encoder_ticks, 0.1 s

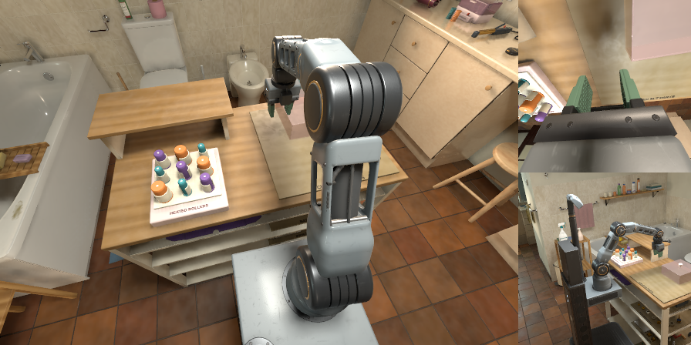R joints 4 24 87 1 65 -6, 557 -30 162, 6 1 -100, 4 -100 -1, 46. Torso joints 443. Base. Camera 10 152 620, 56 -12 -82, -20 -98 0
2092,2321,3040,2061,2793,1975,46,443,0,0,2048

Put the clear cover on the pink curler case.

2148,2393,2938,2063,2814,1924,46,443,0,0,2048
